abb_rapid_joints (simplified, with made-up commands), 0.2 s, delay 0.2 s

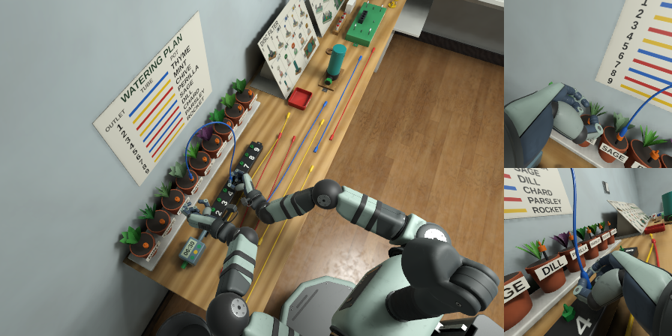R joints 95 -11 34 64 49 56 82, 704 -41 46, 87 41 -28, 46 -87 18, 0, tips 19 29 89, 16 46 91, 5 38 53, -8 36 47. L joints 124 20 48 104 53 56 72, 657 143 208, 85 -43 -31, -49 -87 -12, 10, tips 15 -23 91, 15 -56 92, 5 -36 62, -8 -34 55. Torso joints 638. Base. Camera 242 293 1151, 34 -34 -88, -72 -70 -1
T_ROB_R: MoveAbsJ [95.3,-10.8,34.3,63.8,49.3,56.2,81.9], v10, fine, tool0;
T_ROB_R: g_MoveTo 0.3;
T_ROB_R: Set_thumb [19.2,28.9,89.3];
T_ROB_R: Set_index [15.7,45.9,91.3];
T_ROB_R: Set_middle [5.4,37.6,52.9];
T_ROB_R: Set_ring [-8.4,35.8,46.7];
T_ROB_L: MoveAbsJ [123.7,20.4,47.7,103.7,53.3,55.9,72.1], v10, fine, tool0;
T_ROB_L: g_MoveTo 10.5;
T_ROB_L: Set_thumb [15.0,-23.0,90.6];
T_ROB_L: Set_index [14.6,-55.6,91.6];
T_ROB_L: Set_middle [5.0,-36.5,62.0];
T_ROB_L: Set_ring [-8.2,-33.7,55.4];
Set_torso [638.3];
Set_base [0.0,0.0,0.0];

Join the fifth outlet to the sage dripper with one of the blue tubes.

T_ROB_R: MoveAbsJ [94.8,-10.8,34.1,63.7,48.8,55.5,81.6], v40, fine, tool0;
T_ROB_R: g_MoveTo 0.0;
T_ROB_R: Set_thumb [17.2,48.3,77.2];
T_ROB_R: Set_index [20.6,25.9,75.5];
T_ROB_R: Set_ring [-8.4,35.9,46.7];
T_ROB_L: MoveAbsJ [123.6,20.3,47.5,103.3,52.8,55.6,71.6], v10, fine, tool0;
T_ROB_L: g_MoveTo 10.7;
T_ROB_L: Set_thumb [14.9,-22.9,90.6];
T_ROB_L: Set_index [14.5,-55.7,92.0];
T_ROB_L: Set_middle [5.0,-37.0,62.0];
T_ROB_L: Set_ring [-8.2,-33.6,54.9];
Set_torso [637.4];
